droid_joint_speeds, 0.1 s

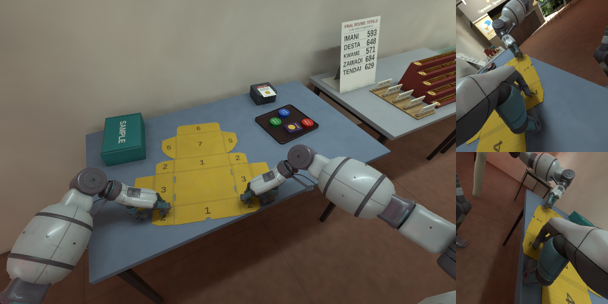R joints 33 47 -41 96 91 -64 -70, 541 -197 1, 0 13 -99, 1 99 13, 21, tips 24 29 133, 25 87 135, 9 54 93. L joints 24 31 -18 95 76 -83 -73, 551 182 6, 0 -14 -99, 2 99 -14, 21, tips 24 -29 133, 25 -87 135, 9 -54 93. Torso joints 549. Base. Head -10 47. Camera 133 -14 748, 67 -12 -73, -17 -98 0

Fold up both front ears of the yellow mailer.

[0.01, -0.02, -0.01, -0.04, 0.00, -0.01, -0.02, 0.82, 0.000, 0.000, 0.000, 0.000, 0.000, 0.000, 0.000, 0.000, 0.000, 0.01, 0.00, 0.00, -0.02, 0.00, 0.00, 0.00, 0.82, 0.000, 0.000, 0.000, 0.000, 0.000, 0.000, 0.000, 0.000, 0.000, -0.001, 0.000, 0.000, 0.00, 0.00, 0.00]
